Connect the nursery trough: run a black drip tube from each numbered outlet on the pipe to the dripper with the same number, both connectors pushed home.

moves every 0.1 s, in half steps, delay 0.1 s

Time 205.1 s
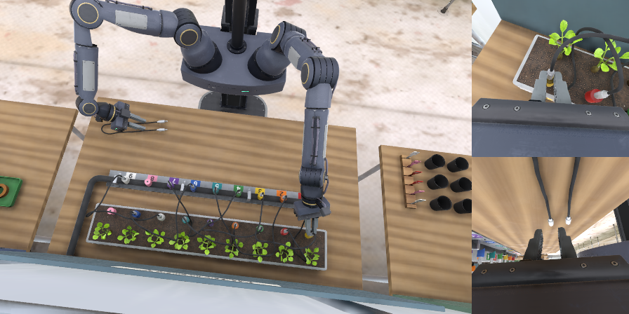C569 R414775388571570502497500600024e386680442 L576755274513571431402500482011e569672381

L500560516512500501500
L502556514
L502550514
L501532510510500501500
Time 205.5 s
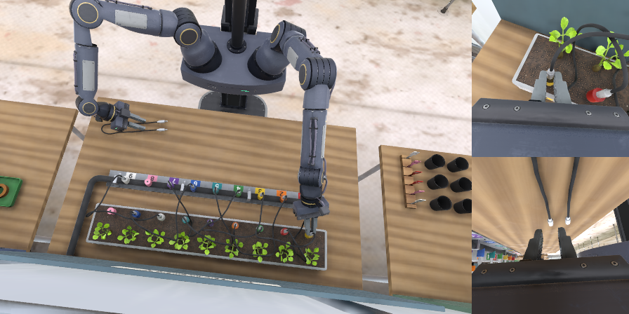C569 R414776388571570502497500600024e386680442 L576757274513570430402500482011e567673380

R502498500 L501512506508500501500
L498508504506500501500
hold
hold
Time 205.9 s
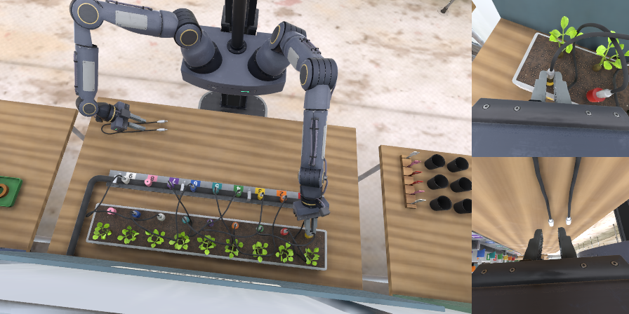C569 R414776388571570502497500600024e386680442 L576757274513571431402501482011e568672381

hold
R523508503 L500502504502500502500
R545518503500498502500 L500496502500500502513
R559526503
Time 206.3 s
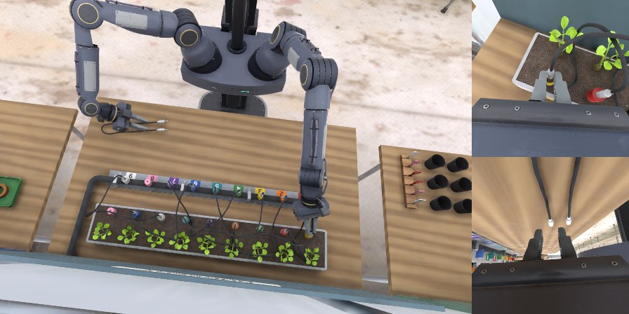C569 R417777388571570502497500600024e386680442 L576757274513572431402500482011e568672381

R561532505
R551534506500498500500e494522485
R533530504e494524487
R520524502e495520491
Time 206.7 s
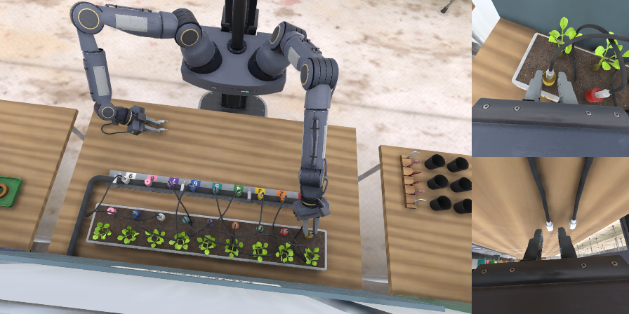C569 R428784389571571503495500600024e386682439 L576756274513572431402500482024e568672381

R510516501
R504506502
hold
hold
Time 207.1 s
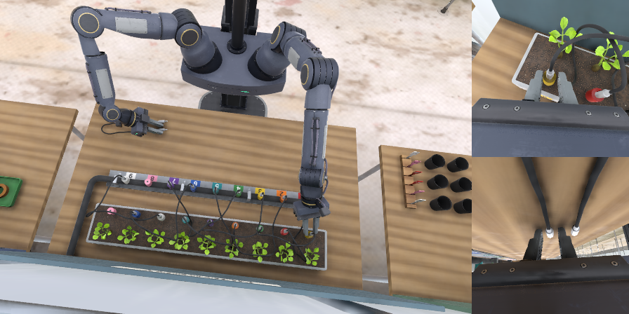C569 R430787389571571504495500600024e385685438 L576756274513572431402500482024e568672381

R500498502500500500476
hold
hold
hold
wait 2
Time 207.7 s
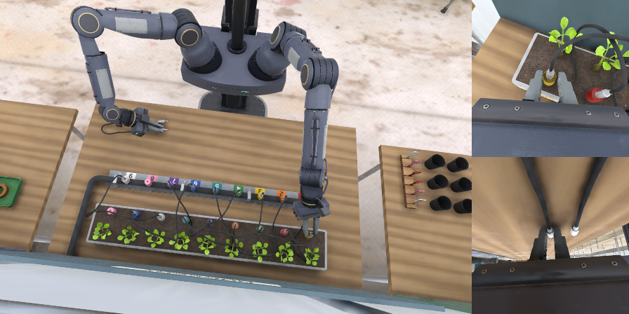C569 R430787389571571504495500600010e385685438 L576756274513572431402500482024e568672381

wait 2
R502470502498500502500 L497478525
R500434502494498503500 L492454549
R498400504487492508500 L483436579
R497378504477484511500 L471434598500502500500
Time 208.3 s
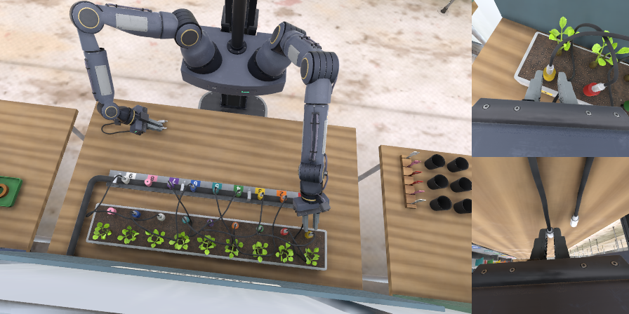C569 R430780389570572503495501600010e387680440 L575752279513571431402500482024e567666385

R495372505470480516500e554402562 L460446607507518505500
R491370507466476518500 L449460609515534510500
R489366507462470523500 L436470608520550514500e624468574
R487372508461466527500 L421480600518560518503e616492559
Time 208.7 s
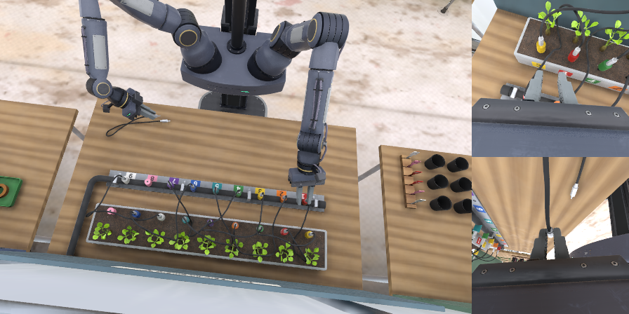C569 R428753390561579496479521596010e399657453 L566740301501575434400497494024e573649403

R485378506459462531500 L410486593515564522500e602512542
R483380508460458535500 L402490590513564523506e590526526
R481384508462456537500 L399492585509562523500
R481388508464456537500 L395494581505560524510
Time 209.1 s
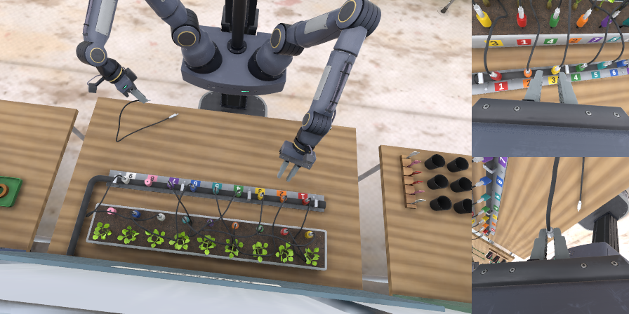C569 R425726391544589485448539576010e424639465 L548737322465579450409482537024e594650413

R479392509466456538500 L390498578501556522500
R477392509471456542500 L388500574497552523503
R479386509473454544500 L385500570494548521500
R481384508477454545500e568498526 L387502568492544517503
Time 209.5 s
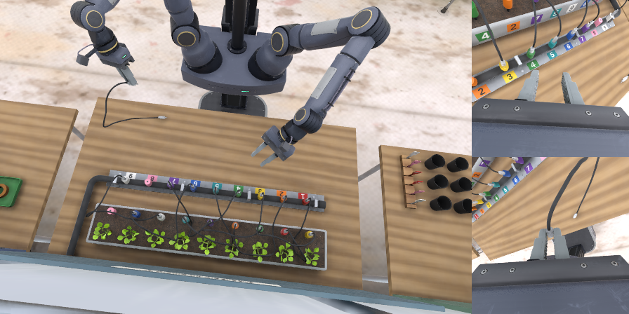C569 R421703393524593474417534544010e451632470 L525737338436572472435469569037e604658409

R481380508483458544500e551502522 L385502566490538513500
R483380508487462540500e528504519 L387502564487530512503
R487386508489472529500e510502513 L381502565483526506500
R491404505494484517500e494500503 L380500561478520501500
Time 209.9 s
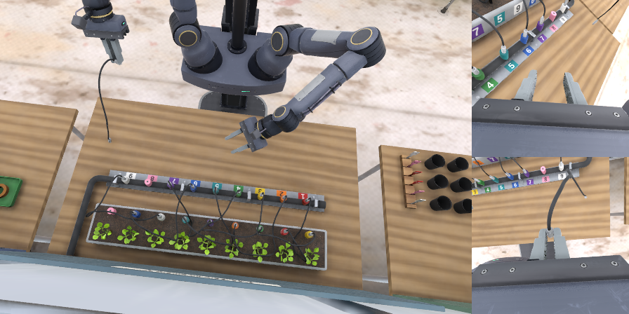C569 R417677394503594465401508511010e463632476 L500738352423563487460470587043e602666400

R494432503499492508500e487498493 L384502558477518497500
R496454502 L380502559479518496500
R498478502 L384500554480516498500
L385500552480514498500
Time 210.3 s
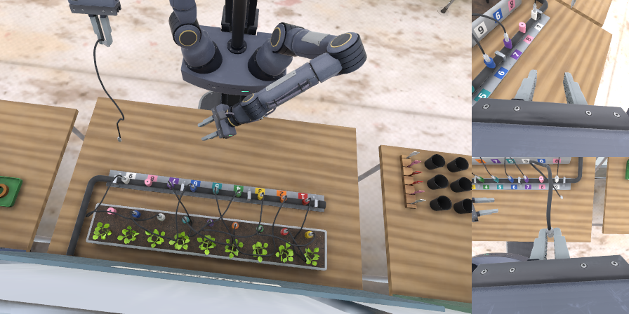C569 R416661394498593463400499503010e461632476 L474739364422562489474485595043e583662392

L397500549481514496500
L412498541484512498500
L437498528490508499500
L458498519
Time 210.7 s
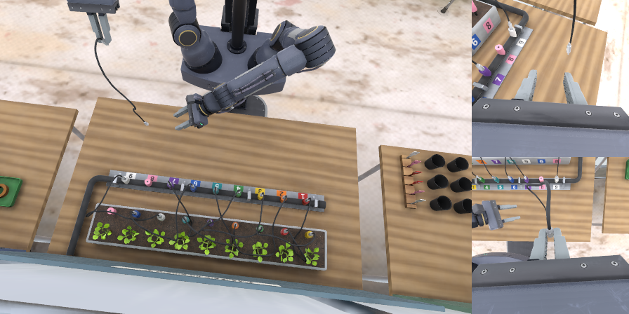C569 R415660394498593463400499503010e461632475 L452739374422562488484498599043e559656392

L481498510
L497498504
hold
hold
